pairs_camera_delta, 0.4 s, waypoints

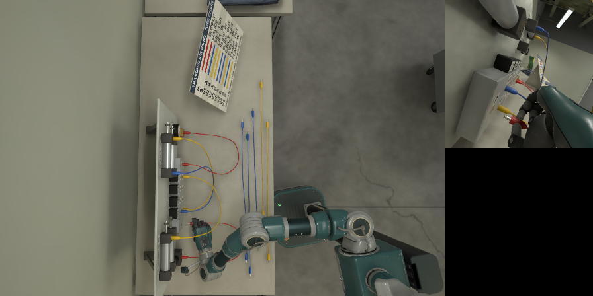R -130 333 1221, -34 -41 85, 0 -90 -43, 1, tips 20 34 107, 19 54 109, 6 45 63, -10 42 56, -21 38 54. Camera 1320, 0 -7 -100

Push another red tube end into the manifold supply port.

position x=-20 y=-1 z=-1 rotation rx=+0.0 ry=+1.6 rz=+0.9 grip=-1 thumb thumb_x=+1 thumb_y=+22 thumb_z=-15 index index_x=+6 index_y=-23 index_z=-19 middle middle_x=+0 middle_y=+0 middle_z=+0 ring ring_x=+0 ring_y=+0 ring_z=-1 little little_x=+1 little_y=+0 little_z=+1
